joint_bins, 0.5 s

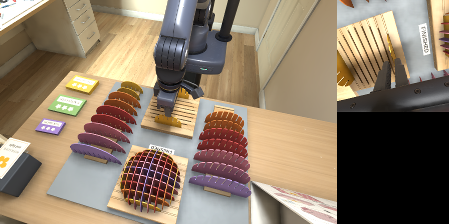R joints 0 38 86 0 55 -90, 522 4 962, 0 0 -100, 100 0 0, 11. Torso joints 542. Base. Camera 879 85 1441, -59 -14 -80, -25 97 2

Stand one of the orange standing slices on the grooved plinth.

89 110 137 128 138 167 56 128 128 128 128
